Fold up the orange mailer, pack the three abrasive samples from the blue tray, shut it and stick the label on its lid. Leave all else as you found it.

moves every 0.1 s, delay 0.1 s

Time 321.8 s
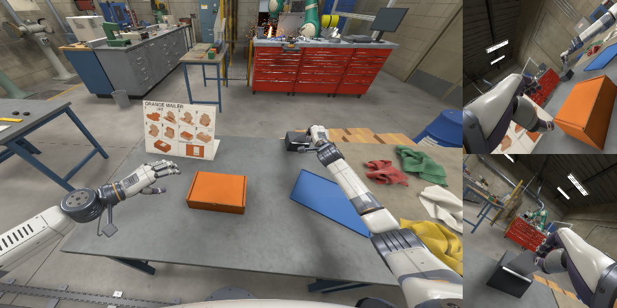C545 R600618405508571570508429570000t516542623i521553625m504554624r488549621l472551609e609607273 L447609330548572550439568460077t515500624i521407626m504408625r488407621l472405607e365580230 E498545

R498483481
R499491489
hold
hold
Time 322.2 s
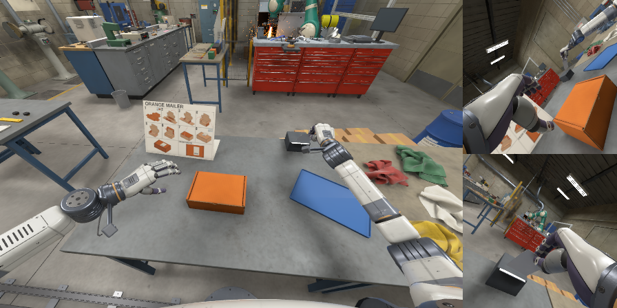C545 R599611399508570570508429570000t516542623i521553625m504553624r488549621l472551609e614605268 L447609330548572550439568460077t515500624i521407626m504408625r488407621l472405607e365580230 E498545

hold
R480500493500497500500
R461499485500494500500
R447499480500492500500
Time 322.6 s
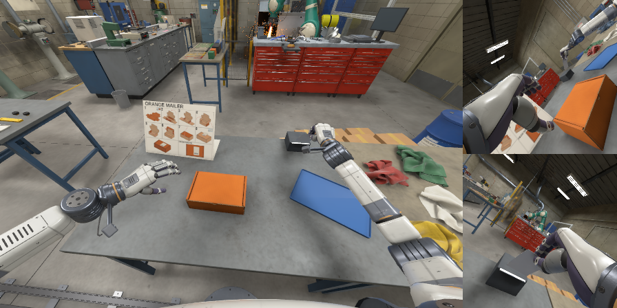C545 R597611398507571570508429570000t516542623i521553625m504553624r488549621l472551609e614606267 L447609330548572550439568460077t515500624i521407626m504408625r488407621l472405607e365580230 E498545

R448498481500492500500
R448499482500492500500e493508497
R449500481500492500500e493507498
R448500481500492500500
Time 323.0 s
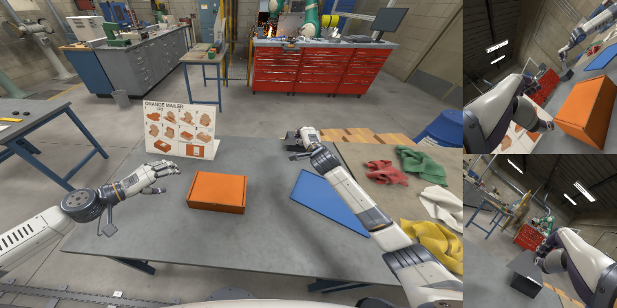C545 R579610391501571571501429571000t516542623i521553625m504553624r488549621l472551609e611610265 L447609330548572550439568460077t515500624i521407626m504408625r488407621l472405607e365580230 E498545

R448499481500492500500
R448499482500492500500
R448499481500492500500
R449499481500492500500
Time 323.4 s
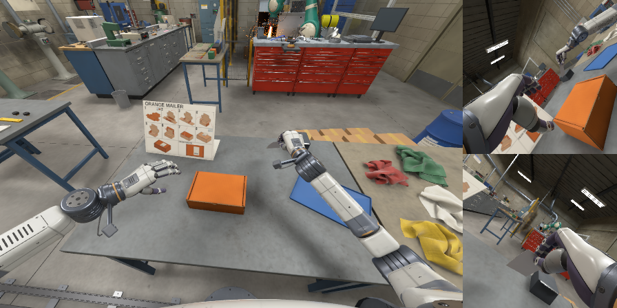C545 R555610383493570571492429570000t516542623i521553625m504553624r488549621l472551609e606614265 L447609330548572550439568460077t515500624i521407626m504408625r488407621l472405607e365580230 E498545

R448499481500492500500e484509506
R449499482499492500500i499490496m500497499
R452499483500493500500
R468499488500495500500
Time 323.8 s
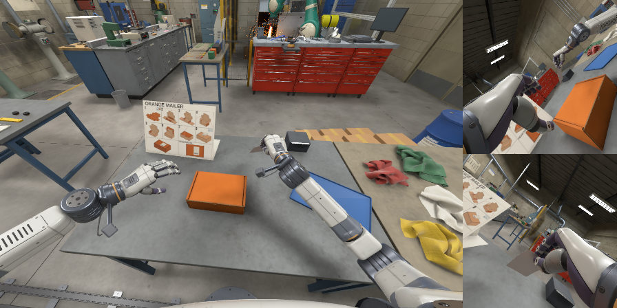C545 R535610375485571569485429569000t516542623i521553625m504553624r488549621l472551609e600618267 L447609330548572550439568460077t515500624i521407626m504408625r488407621l472405607e365579230 E498545

hold
hold
R501500501
hold
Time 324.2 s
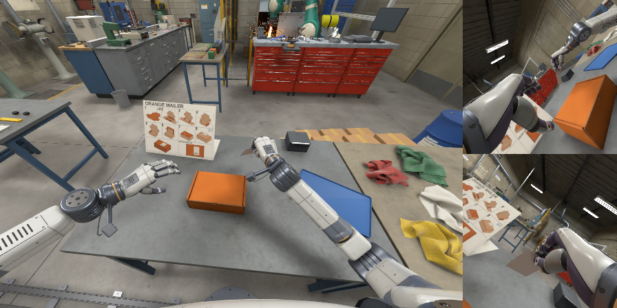C545 R526609372483571569482429568000t515542623i520553625m504554625r488549621l472551609e596619268 L447609330548572550439568460077t515500624i521407626m504408625r488407621l472405607e365579230 E498545

B500502497
B501508489
B502517478
R499500500 B503527465
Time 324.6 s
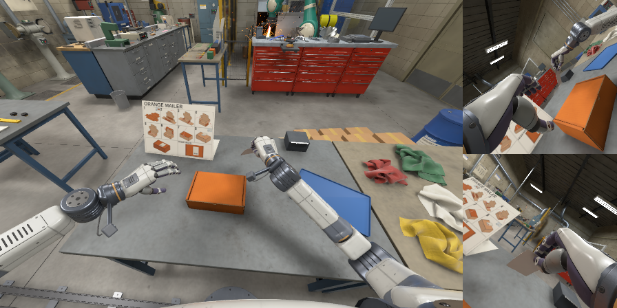C545 R526609373482571569482429568000t515542623i520553625m504554625r488549621l472551609e596619268 L447609330548572550439568460077t515500624i521407626m504408625r488407621l472405607e365579230 E498545

B503535454
B503543444
B502550435
B499557428
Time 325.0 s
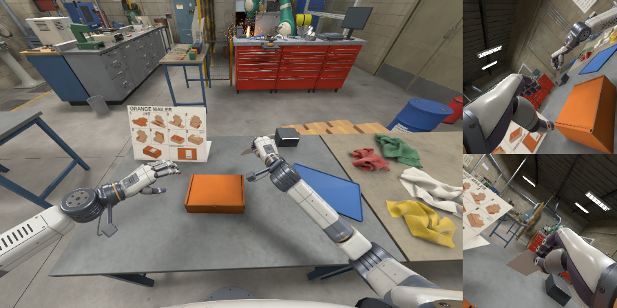C545 R526609372482571568482429568000t515542623i520553625m504554625r488549621l472551609e596619268 L447609330548572550439568460077t515500624i521407626m504408625r488407621l472405607e365579230 E498545

B496560425
B493562422
B489563420
B485561420
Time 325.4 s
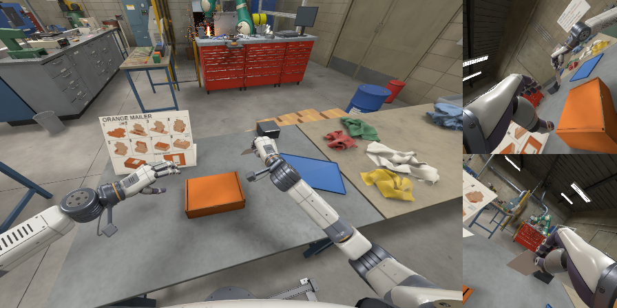C545 R526609372482571568482429568000t515542623i520553625m504554625r488549621l472551609e596619268 L447609330548572550439568460077t515500624i521407626m504408625r488407621l472405607e365579230 E498545

B483558424
B481553428
B480546435
B481539443
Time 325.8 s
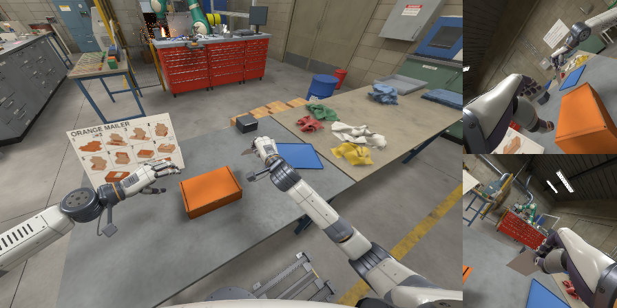C545 R526609372482571568482429568000t515542623i520552625m504554625r488549621l472551609e595619264 L447609330548572550439568460077t515500624i521407626m504408625r488407621l472405607e363579232 E498545

B482532453
B485524463
B490516474
B495508486
